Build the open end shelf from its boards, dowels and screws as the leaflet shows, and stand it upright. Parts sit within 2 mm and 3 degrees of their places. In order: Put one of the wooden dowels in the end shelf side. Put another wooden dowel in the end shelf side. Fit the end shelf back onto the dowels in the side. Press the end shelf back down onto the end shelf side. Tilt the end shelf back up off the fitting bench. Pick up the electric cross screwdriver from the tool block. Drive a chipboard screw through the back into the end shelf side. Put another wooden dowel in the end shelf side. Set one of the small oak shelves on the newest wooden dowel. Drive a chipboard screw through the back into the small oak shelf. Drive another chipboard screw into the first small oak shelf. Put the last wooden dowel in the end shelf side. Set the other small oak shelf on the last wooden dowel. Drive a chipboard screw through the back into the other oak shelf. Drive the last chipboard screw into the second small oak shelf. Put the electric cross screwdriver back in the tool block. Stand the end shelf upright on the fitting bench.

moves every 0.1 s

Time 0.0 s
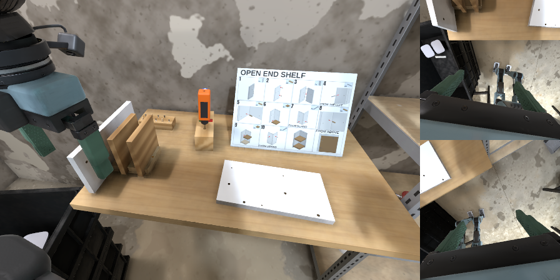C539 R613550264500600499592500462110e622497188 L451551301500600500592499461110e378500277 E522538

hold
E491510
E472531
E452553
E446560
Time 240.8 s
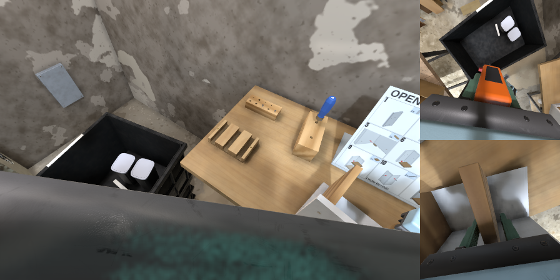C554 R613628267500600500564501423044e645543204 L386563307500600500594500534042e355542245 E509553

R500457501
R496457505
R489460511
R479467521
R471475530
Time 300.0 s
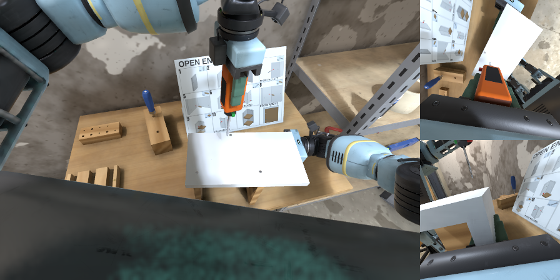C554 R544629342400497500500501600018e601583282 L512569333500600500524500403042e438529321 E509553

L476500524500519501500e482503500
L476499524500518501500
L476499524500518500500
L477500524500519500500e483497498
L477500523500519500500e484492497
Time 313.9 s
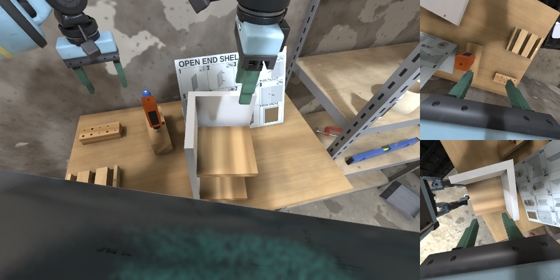C554 R517560324495600500500500600052e577484277 L434582356499600499406499467072e383539301 E509553

hold
hold
R501499500
hold
hold
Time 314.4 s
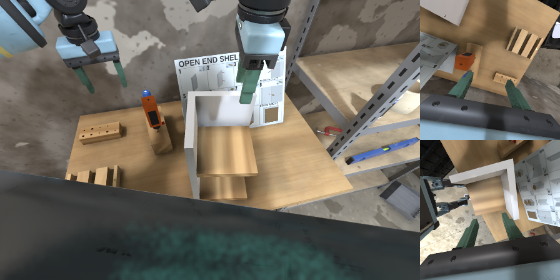C554 R517559324495600500500500600052e577484277 L434582356499600500406499467072e382539301 E509553

hold
hold
hold
hold
hold
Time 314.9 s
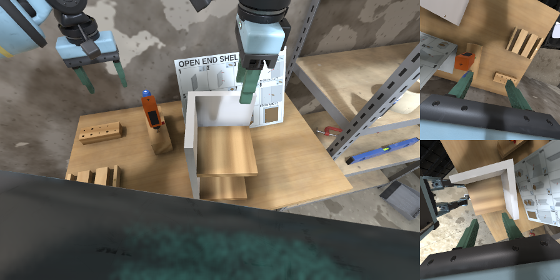C554 R517559324495600500500500600052e577484277 L434582356499600500406499467072e382539301 E509553

hold
hold
hold
hold
hold
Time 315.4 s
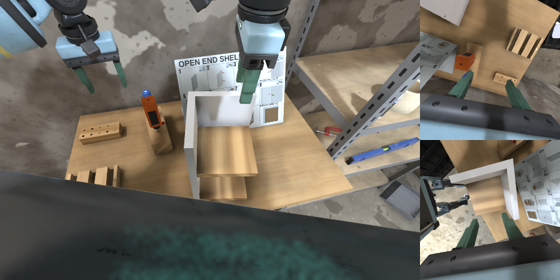C554 R517559324495600500500500600052e577484277 L434582356499600500406499467072e382539301 E509553

done
